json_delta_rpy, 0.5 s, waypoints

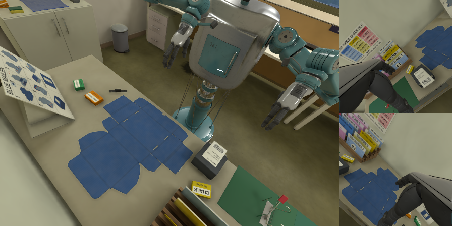R 469 -63 364, 0 0 -100, 100 0 0, 96, tips 15 -12 123, 21 106 124, 4 106 125. L 442 357 337, 0 0 -100, -100 0 0, 96, tips 15 12 123, 21 -106 124, 4 -106 125. Base. Camera 985 238 728, -56 -30 -77, -61 78 15

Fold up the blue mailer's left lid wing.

{"right": {"position": {"x": -0.5, "y": 0.0, "z": 1.0}, "rotation": {"roll": 0.1, "pitch": -0.1, "yaw": 0.0}}, "left": {"position": {"x": -0.4, "y": 0.1, "z": 1.1}, "rotation": {"roll": 0.2, "pitch": -0.1, "yaw": -0.1}, "grip": 0.82, "index": {"index_x": -5.1, "index_y": 0.0, "index_z": 0.0}, "middle": {"middle_x": 1.0, "middle_y": 56.6, "middle_z": -29.0}}}
